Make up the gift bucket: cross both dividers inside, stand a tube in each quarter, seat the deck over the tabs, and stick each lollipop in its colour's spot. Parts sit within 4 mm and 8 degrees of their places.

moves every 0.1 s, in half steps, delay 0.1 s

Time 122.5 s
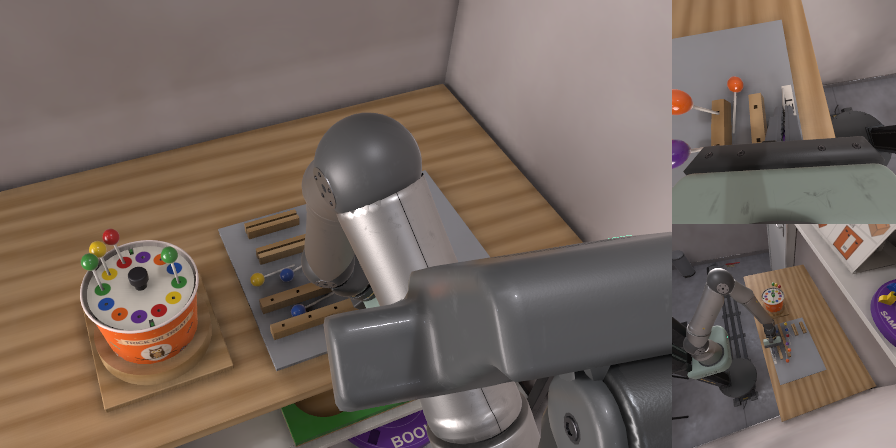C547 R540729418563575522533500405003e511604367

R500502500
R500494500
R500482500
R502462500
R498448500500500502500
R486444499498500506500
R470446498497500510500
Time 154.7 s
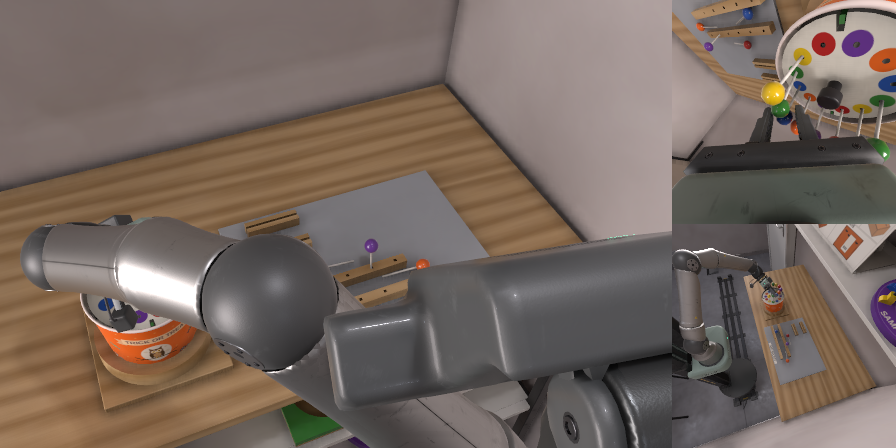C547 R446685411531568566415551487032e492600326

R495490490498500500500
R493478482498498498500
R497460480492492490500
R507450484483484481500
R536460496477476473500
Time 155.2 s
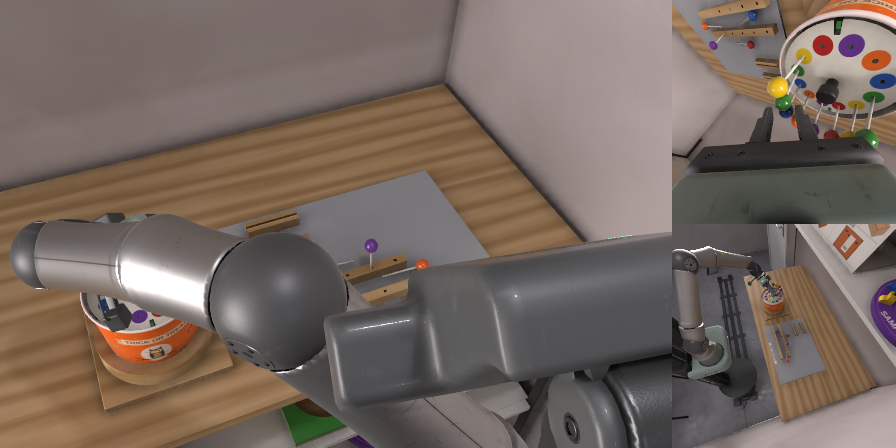C547 R445678407532570564419555481032e496597326

R565478511470472467482
R583492520468468466500
R591500521466466466500
R593504519464466466500
R587512520464466466500
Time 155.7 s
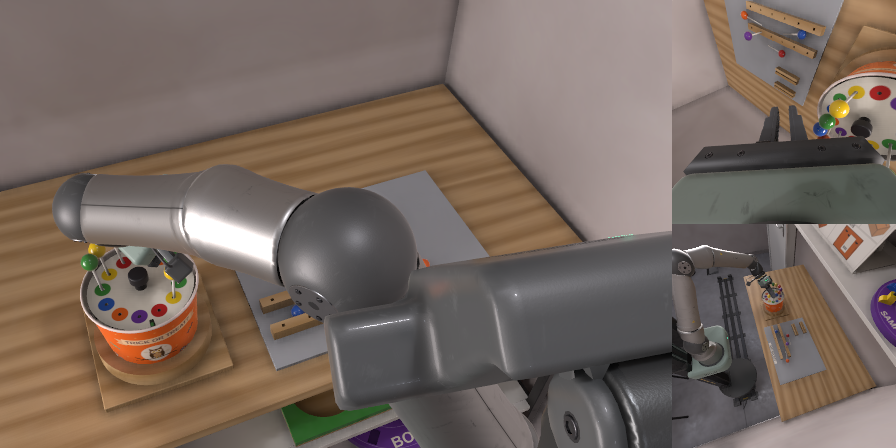C547 R463674410537576554445565447014e507591331

R573536516464464468500
R557558511462462470500
R542578508462462470500
R532588506461464472500
R530594504461464474500
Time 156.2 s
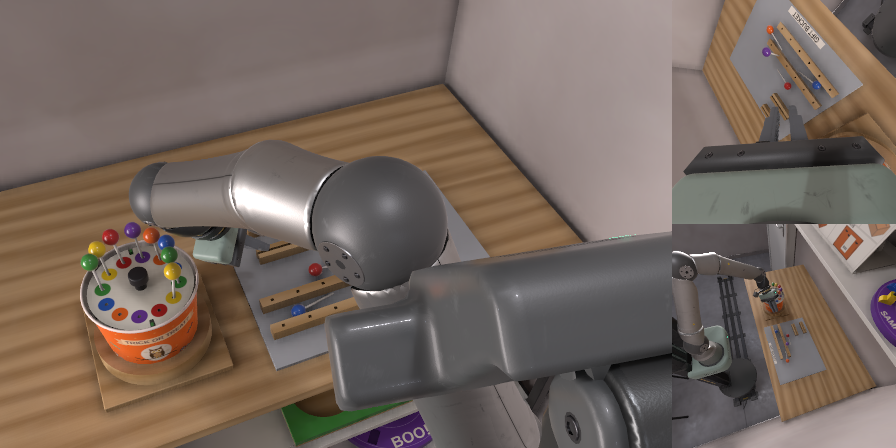C547 R482689414545580540493547412014e509592341

R530594504461462476500
R530592504459462478500
R532590504461464480500
R532584506467470484500
R530572506477478489500
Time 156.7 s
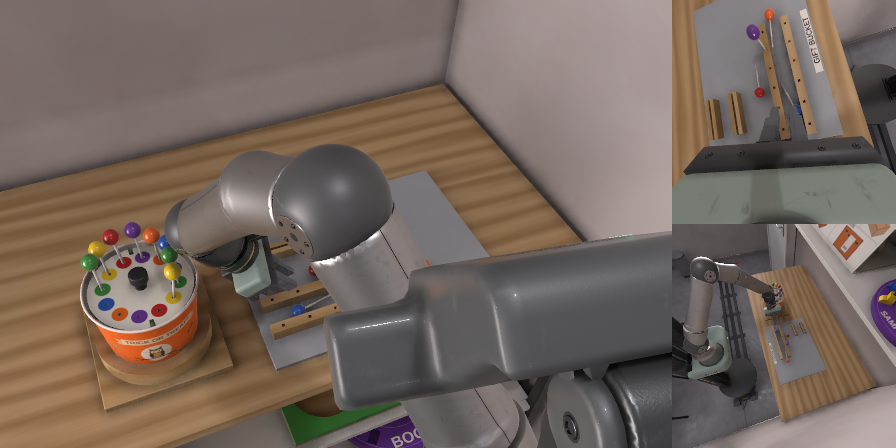C547 R491714416552582526532509406014e501602355

R524548507488488495500
R516526505
R506510504
R500504502500500500500
hold
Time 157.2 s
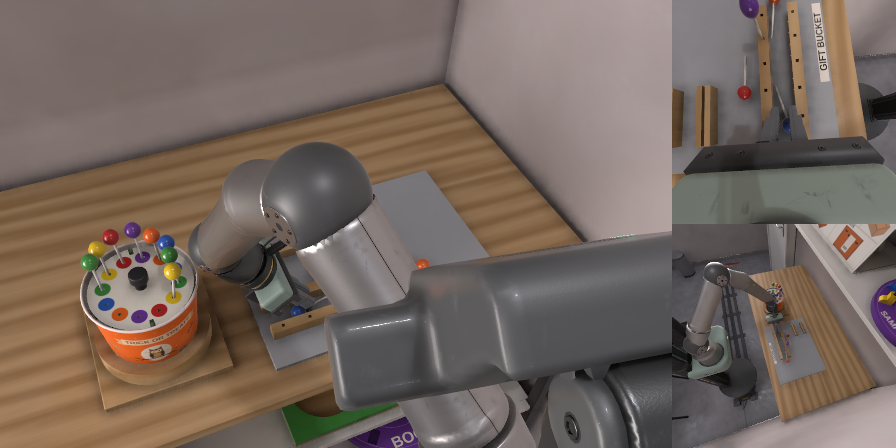C547 R495724417553582523540500408014e500606359

hold
hold
R502500500
R504504502
R506508502
R508514504
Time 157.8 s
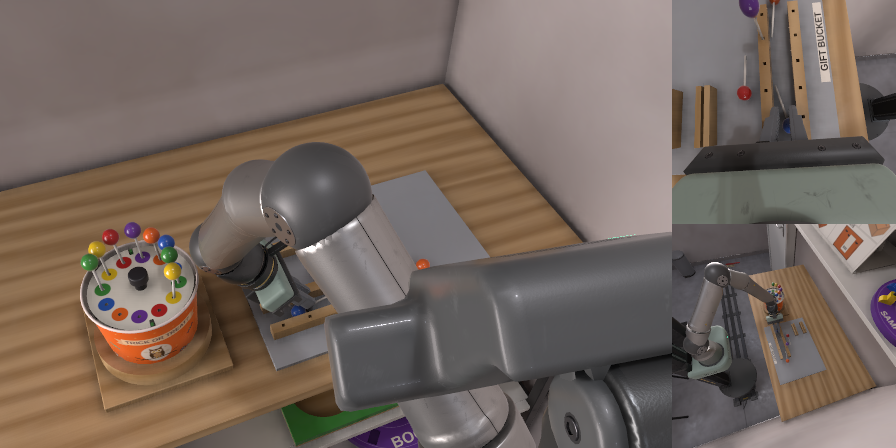C547 R496725417553582523540500408014e500606360

R512518505
R514520505
R510516503
R508512504500500500487
hold
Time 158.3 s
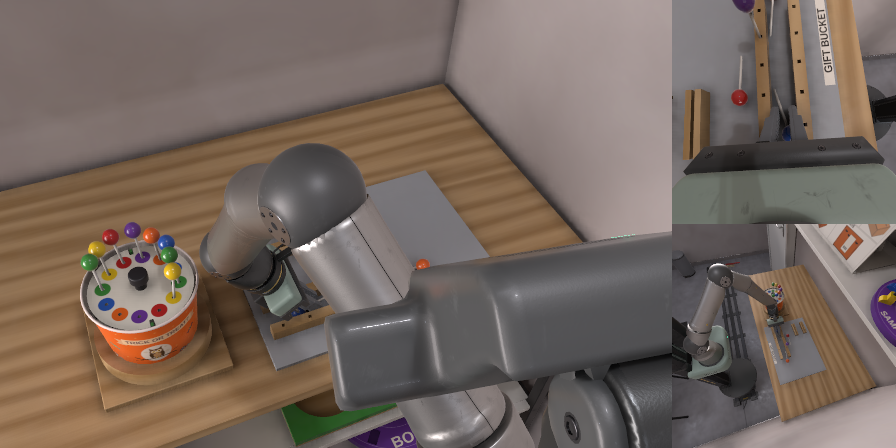C547 R499729419553582523540500408006e498608362

hold
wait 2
R500494500
R500480500
R494460498502502502500
R486444495506506506500e518466469
